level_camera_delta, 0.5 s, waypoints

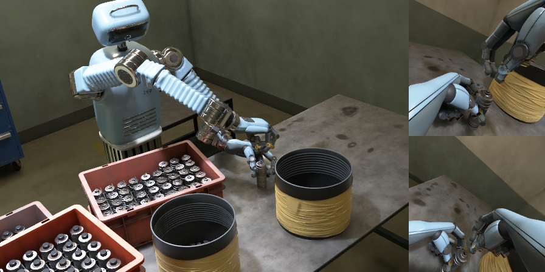R 101 840 1441, 0 100 0, 93 0 38, 9, tips 16 76 127, 25 101 128, 7 102 127, -9 63 62, -21 62 55. L 101 938 1446, 7 53 -84, -99 -8 -13, 31, tips 16 -61 128, 25 -108 127, 7 -109 127, -9 -63 67, -20 -61 58. Camera 1793, -5 47 88, 99 10 0

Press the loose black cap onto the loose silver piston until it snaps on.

R499508499500501499491t500503499i500500500m500498500r499501500l501499500 L500500500500500500485t500496500i500504499m500504500r500501493l499499494
